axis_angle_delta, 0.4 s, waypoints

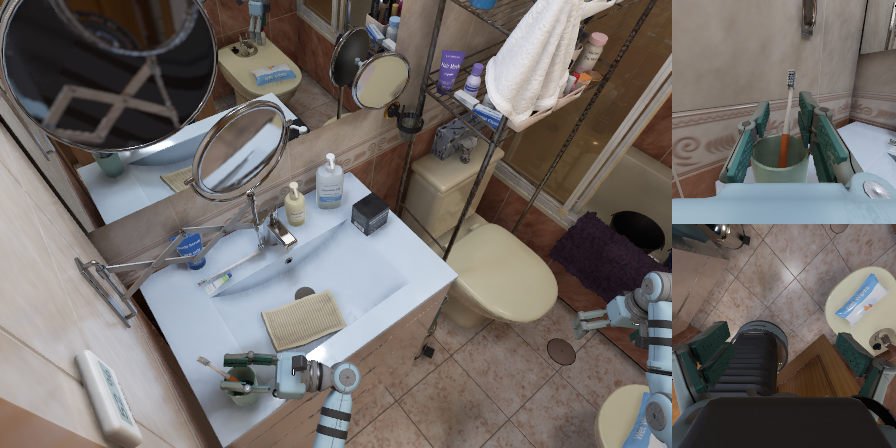R 553 -212 887, 0 0 -100, 0 -100 0, 120. L 299 620 986, -17 96 20, 98 18 0, 36. Camera 51 398 1835, 61 7 -79, 14 -99 3

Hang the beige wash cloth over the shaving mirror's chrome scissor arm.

right position: 0.0 0.0 0.0
left position: 1.6 -2.9 1.0; rotation: -0.80 0.40 -0.45 3.4; gripper: 3.9
